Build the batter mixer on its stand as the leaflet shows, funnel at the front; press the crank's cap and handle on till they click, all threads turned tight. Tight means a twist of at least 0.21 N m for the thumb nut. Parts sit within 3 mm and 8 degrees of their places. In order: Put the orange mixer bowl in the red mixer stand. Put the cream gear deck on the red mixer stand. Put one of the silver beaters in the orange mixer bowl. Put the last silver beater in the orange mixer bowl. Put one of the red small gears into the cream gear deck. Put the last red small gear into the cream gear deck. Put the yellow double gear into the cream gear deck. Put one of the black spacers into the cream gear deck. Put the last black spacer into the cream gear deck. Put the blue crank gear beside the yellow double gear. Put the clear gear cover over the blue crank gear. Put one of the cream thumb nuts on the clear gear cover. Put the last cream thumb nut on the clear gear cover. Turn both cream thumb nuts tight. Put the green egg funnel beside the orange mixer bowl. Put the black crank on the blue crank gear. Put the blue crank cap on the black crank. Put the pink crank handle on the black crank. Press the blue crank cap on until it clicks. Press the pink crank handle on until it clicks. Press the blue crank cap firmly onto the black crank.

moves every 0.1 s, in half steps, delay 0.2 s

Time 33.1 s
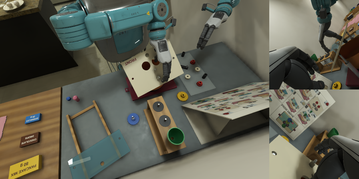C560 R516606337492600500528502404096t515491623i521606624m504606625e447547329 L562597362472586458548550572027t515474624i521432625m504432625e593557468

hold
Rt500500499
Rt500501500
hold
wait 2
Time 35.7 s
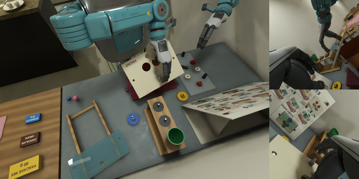C560 R516606337492600500528502404095t516495624i521606624m504606625e447547330 L562597362472586458548550572027t515474624i521432625m504432625e593557468

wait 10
Rt500497499
hold
hold
Rt500497500
hold
hold
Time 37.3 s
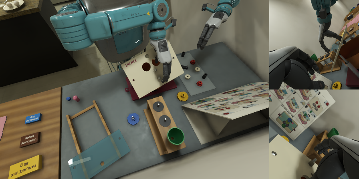C560 R516606337492600500528502404095t516495624i521606624m504606625e447547329 L562597362472586458548550572027t515474624i521432625m504432625e593557468

hold
hold
Rt499498499
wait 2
Rt499497499
hold
Rt499496499
Rt499497499i501506498m500509499
Ri503517492m500517495
Rm500516495
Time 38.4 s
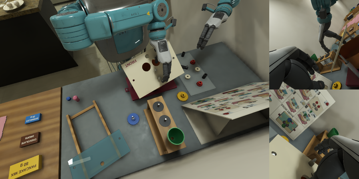C560 R516606337492600500527502404096t516496624i521610622m504612625e447547329 L562597362472587458548550572027t515474624i521432625m504432625e593557468

Ri502512493m500512496
Rm500508498
Ri500503498m500506499
hold
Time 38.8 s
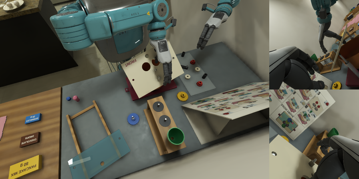C560 R516606337492600500527502404096t516496623i524624615m504627620e447547329 L562597362472586458548550572027t515474624i521432625m504432625e593557468

hold
hold
hold
hold
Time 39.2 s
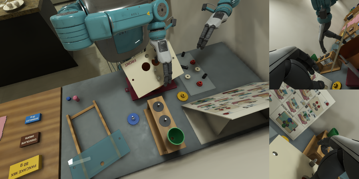C560 R516606337492600499528502404096t516495623i524625614m504631619e447547329 L562597362472586458548550572027t515474624i521432625m504432625e593557468

R500502500505500502500
R500504500513498502500
R502508499520496503500
R502510499522496502500
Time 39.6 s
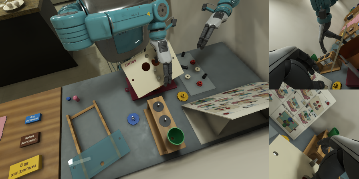C560 R516606337491600503528506404096t516495623i524625614m504630619e447548329 L562597362472586458548550572027t515474624i521432625m504432625e593557468

R501510502522496502500
R501508502524496503500
R501508502524496503500
R501510502522496502500
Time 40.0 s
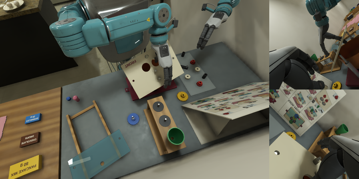C560 R516608338488597519530522407096t516495623i524625614m504630619e445552327 L562597362472586458548550572027t515474624i521432625m504432625e593557468

R501508502522496502500
R501508502522496504500t500498500
R501508502522496502500e498510496
R502510504522496502500
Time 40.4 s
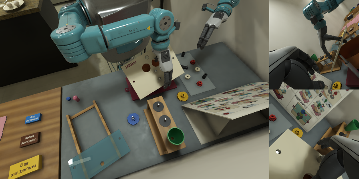C560 R516610339485593535532538413096t516495623i524625614m504630619e444556325 L562597362472586458548550572027t515474624i521432625m504432625e593557468

R501508502517496502500
R501504502513498502500
Ri500497502m501498500
R499502503
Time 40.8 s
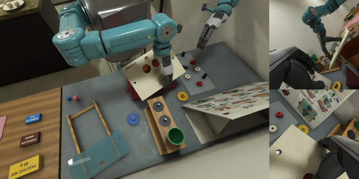C560 R516611340483587546534549420096t516493623i524626613m504631619e443559325 L562597362472587458548550572027t515474624i521432625m504432625e593557468

Ri500499500m501498500
Ri500501500
Rm500497503
Rm500496503
Rt500499501i501507494m500508496
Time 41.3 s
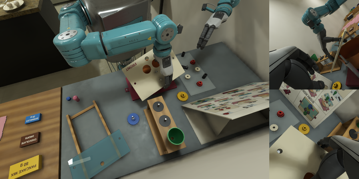C560 R516612340483587547533550420096t516494623i524625614m505631618e444559325 L562597362472586458548550572027t515474624i521432625m504432625e593557468

Rt500499500i501508493m500515489
Rt500501500m500518487
Rm500505496
Rm500497502
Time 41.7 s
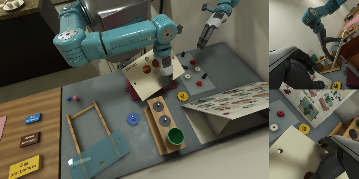C560 R516612340483587547534550420096t516493624i525632608m504642612e444559325 L562597362472586458548550572027t515474624i521432625m504432625e593557468

Rm500494505
Rm500496503
hold
hold
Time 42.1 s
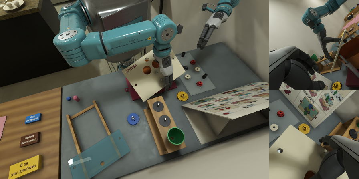C560 R516612340483587547534550420096t516494624i525634607m504642612e444559325 L562597362472586458548550572027t515474624i521432625m504432625e593557468

hold
R499498503
R498496505501502502500
R498496508504502503500t500498499
R498494510504502503500
R498494508502502504500
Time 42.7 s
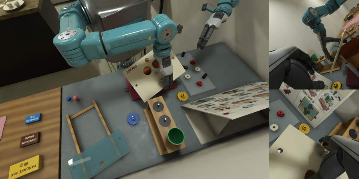C560 R516611341482586547532550420096t516497624i525634607m504640613e444559325 L562597362472587458548550572027t515474624i521432625m504432625e593557468

R499494507502502504500
R498496508
R498496508503502501500
hold
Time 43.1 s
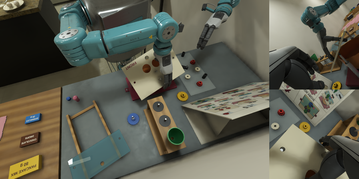C560 R516610342481585549530553421096t516498624i525634607m504640613e445558325 L562597362472587458548550572027t515474624i521432625m504432625e593557468

R498498505
hold
hold
hold
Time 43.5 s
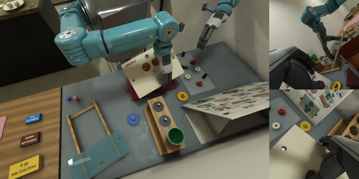C560 R516610343481584550529554421096t516498624i525634607m504640613e445558325 L562597362472587458548550572027t515474624i521432625m504432625e593557468

Rt507493498m500498502
Rt497485496
Rt490479493
Rt486476490
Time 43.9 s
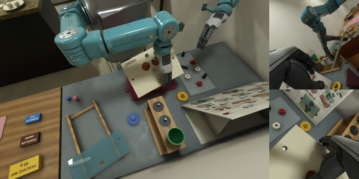C560 R515610343481584550529554421096t519496624i525634607m504639614e445558325 L562597362472587458548550572027t515474624i521432625m504432625e593557468

Rt487482490
Rt497493496
Rt500498498
Rt501498499
